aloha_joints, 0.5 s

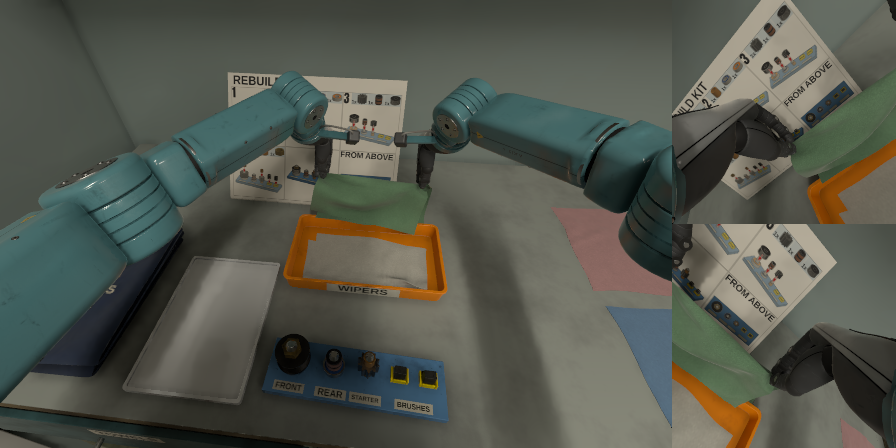R joints 98 9 -102 45 -107 53 -134, 719 -104 138, -1 0 -100, 100 1 -1, 0, tips 15 34 124, 20 46 124, 5 47 124. L joints 86 8 -69 45 46 -64 38, 719 107 138, 0 0 -100, -100 0 0, 0, tips 17 -45 125, 22 -59 125, 4 -47 126. Torso joints 282. Base. Head 7 45. Camera 159 10 540, 71 9 -70, 12 -99 0
[1.497, 0.141, -1.207, 0.791, 0.797, -1.122, 0.672, 0.00, 0.017, -0.045, 0.125, 0.022, -0.059, 0.125, 0.004, -0.047, 0.126, 1.711, 0.149, -1.781, 0.780, -1.869, 0.921, -2.343, 0.00, 0.015, 0.034, 0.124, 0.020, 0.046, 0.124, 0.005, 0.047, 0.124, 0.282, 0.000, 0.000, 0.000, 0.121, 0.779]

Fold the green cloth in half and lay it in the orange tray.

[1.474, 0.132, -1.211, 0.769, 0.780, -1.087, 0.673, 0.00, 0.016, -0.055, 0.121, 0.021, -0.054, 0.123, 0.005, -0.043, 0.124, 1.685, 0.141, -1.790, 0.762, -1.886, 0.891, -2.335, 0.00, 0.016, 0.043, 0.121, 0.020, 0.041, 0.122, 0.005, 0.045, 0.123, 0.282, 0.000, 0.000, 0.000, 0.123, 0.779]
